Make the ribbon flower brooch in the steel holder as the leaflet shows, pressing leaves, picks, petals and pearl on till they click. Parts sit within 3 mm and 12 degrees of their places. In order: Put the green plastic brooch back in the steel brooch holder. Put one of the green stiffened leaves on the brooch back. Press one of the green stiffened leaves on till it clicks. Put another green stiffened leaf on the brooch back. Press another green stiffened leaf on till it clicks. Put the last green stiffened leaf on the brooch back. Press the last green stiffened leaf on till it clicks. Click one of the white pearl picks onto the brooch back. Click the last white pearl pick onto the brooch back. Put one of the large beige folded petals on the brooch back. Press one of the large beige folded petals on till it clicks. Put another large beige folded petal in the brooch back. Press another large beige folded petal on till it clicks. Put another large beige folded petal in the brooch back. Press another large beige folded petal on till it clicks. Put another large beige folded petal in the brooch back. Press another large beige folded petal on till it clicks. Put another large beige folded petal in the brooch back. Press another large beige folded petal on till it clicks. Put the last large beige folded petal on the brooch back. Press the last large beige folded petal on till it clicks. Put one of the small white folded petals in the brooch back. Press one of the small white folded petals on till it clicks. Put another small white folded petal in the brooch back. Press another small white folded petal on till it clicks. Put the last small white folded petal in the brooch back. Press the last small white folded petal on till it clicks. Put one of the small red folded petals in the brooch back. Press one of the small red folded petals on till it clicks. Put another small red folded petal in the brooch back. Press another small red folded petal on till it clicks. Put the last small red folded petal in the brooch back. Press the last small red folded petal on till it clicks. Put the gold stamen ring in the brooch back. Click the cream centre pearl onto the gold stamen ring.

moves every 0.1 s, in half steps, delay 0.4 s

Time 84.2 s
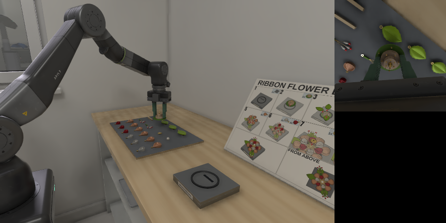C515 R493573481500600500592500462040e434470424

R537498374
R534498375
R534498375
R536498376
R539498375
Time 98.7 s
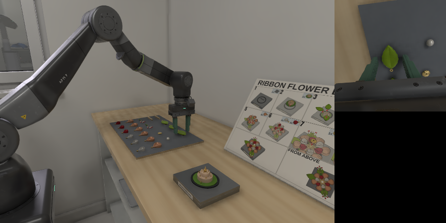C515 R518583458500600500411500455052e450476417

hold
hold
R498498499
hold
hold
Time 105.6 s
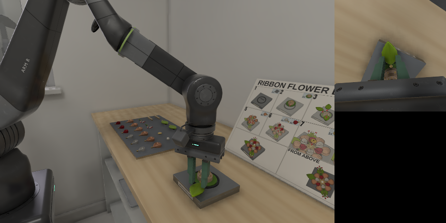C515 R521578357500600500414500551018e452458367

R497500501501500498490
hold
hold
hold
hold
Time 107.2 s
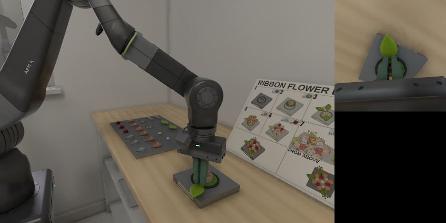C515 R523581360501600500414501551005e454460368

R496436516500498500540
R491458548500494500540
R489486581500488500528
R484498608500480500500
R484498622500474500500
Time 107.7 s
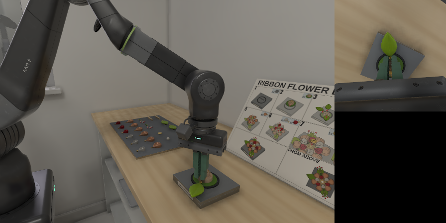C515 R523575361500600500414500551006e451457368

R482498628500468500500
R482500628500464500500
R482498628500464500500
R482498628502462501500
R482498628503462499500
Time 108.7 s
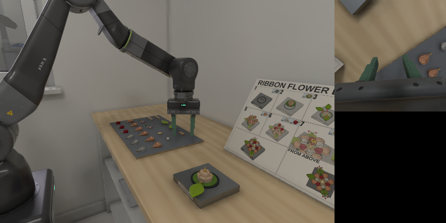C515 R515569419500600499400500504052e443458393

R483498626503470499500
R483502619503478499500
R487518596502484501500
R491532568502490501500
R496536535
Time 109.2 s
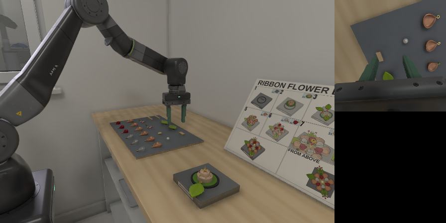C515 R511569454500600499405499469052e442466411

R497532510501498498500
R498518499
hold
hold
hold
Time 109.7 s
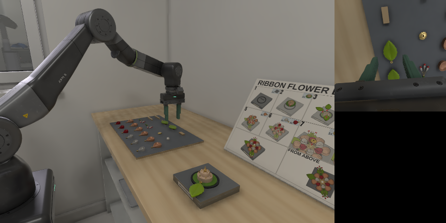C515 R508574477500600500410499456052e443476424

hold
R500498496
R501498494
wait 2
R499498497
hold
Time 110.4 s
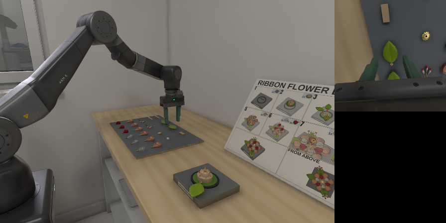C515 R508578477500600500410500456052e443477425

R499500497
R498514496
R498528496
R499528497500498500500
R499518497
R499508497
R498504499
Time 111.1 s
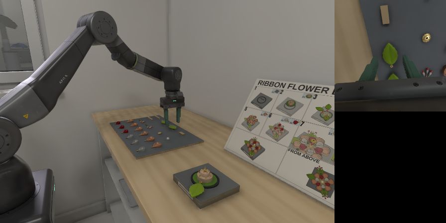C515 R508580476500600500410500456052e443477425

hold
hold
R499498497500500500468
hold
hold
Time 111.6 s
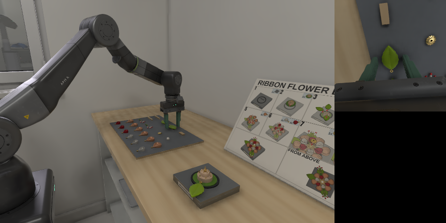C515 R508584476500600500411500455052e444479426

hold
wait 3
R499492497
R499484497
R499474497
R499470497
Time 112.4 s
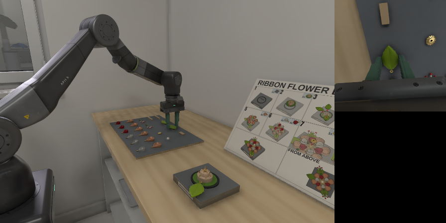C515 R508584476500600500411500455036e444479426

R500476500
hold
hold
R499500497
R498496495
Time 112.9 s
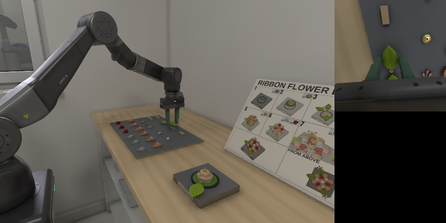C515 R508579476500600500411500455036e443477425

R503476479502490501500
R510454458502476501500
R520450424500454500500
R526462393500436500500
R532478375500426500500
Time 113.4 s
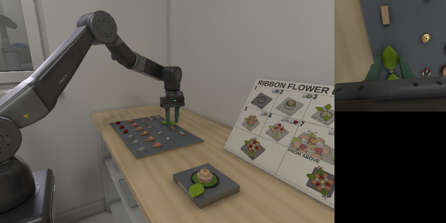C515 R508578476500600500411500454036e443477425

R535492370500422500500
R535498370498420499500
R532498371498420499500
R532498371498420499500
R534498372498420499500
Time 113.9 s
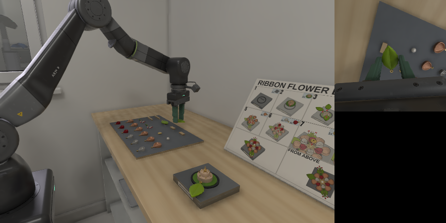C515 R515569451500600501447500415036e444467411

R534498372500420500500
R534498372500420500500
R534498372498420499500
R533500374498422499500
R527500389498432499500
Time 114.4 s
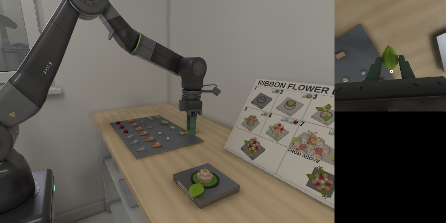C515 R524569416500600500519500402036e448462394

R521502411498446499500
R513518450498466499500
R505538480500486500500
R500544496500496500500
R497536501
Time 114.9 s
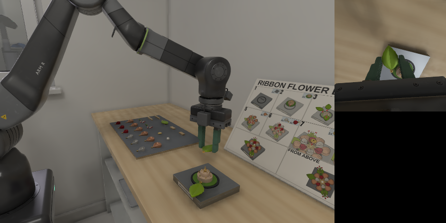C515 R533569383499600500577501436036e454461379

R497520501
hold
hold
hold
hold
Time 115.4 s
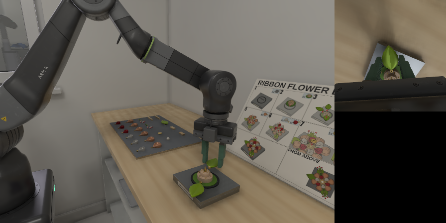C515 R535578378499600500584501445036e459465377

hold
R496498502
R495498504
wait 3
R500500500
R500502500501502498500
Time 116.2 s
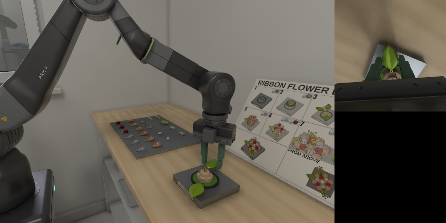C515 R534579379499600500584501445036e459465377

R498504499
R498504499
R498506499
R498506499
R498506499
R499506502
hold
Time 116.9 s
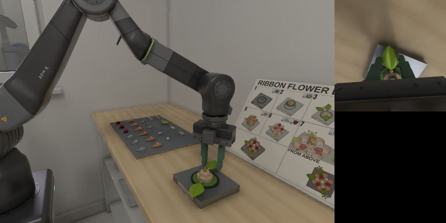C515 R534580379500600501583500444036e460466377

hold
R498498499
hold
R498498499498500499510
R497498501498500499507
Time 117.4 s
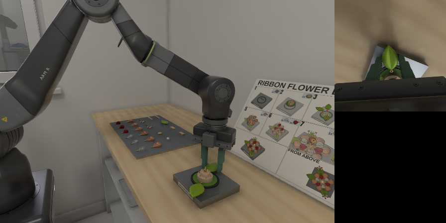C515 R535582379500600500583500444036e461466378

R497498501500500500500
hold
R498496499
R496484495
R490474490500500500475
R485480482
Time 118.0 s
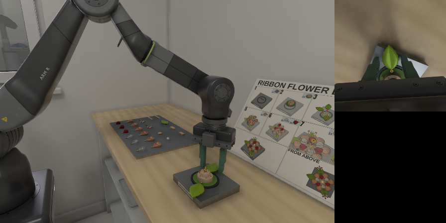C515 R535582379500600500583500444046e461466378

R483496477
R487502483
hold
hold
R500498500500500500490
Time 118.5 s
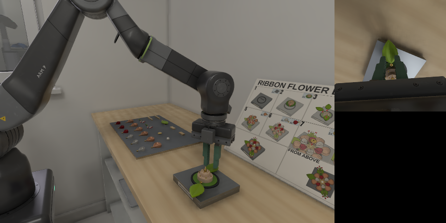C515 R533578376500600500583500445018e458464376

hold
hold
R497498501
R497500501
R497508501
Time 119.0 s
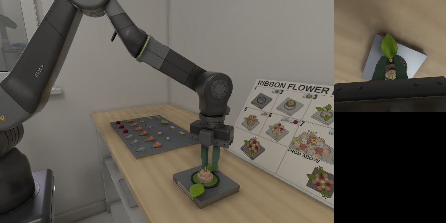C515 R532578374500600500583500444018e458463375

R497514501
R498514499
R498510499
R498512499
R497516501
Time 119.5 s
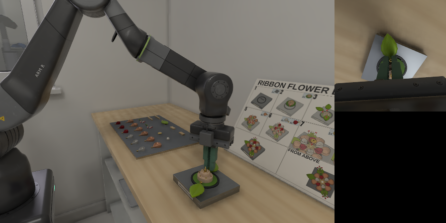C515 R532579374500600500583500444006e458464375

hold
hold
R498488499500500500540
R497462501500500500540
R496440507500504500540
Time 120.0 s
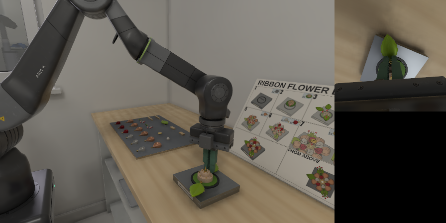C515 R532581374500600500583500444005e459464376

R491438520500508500540
R483462555500522500500
R472486590500540500500
R467498615500554500500
R463498626500562500500
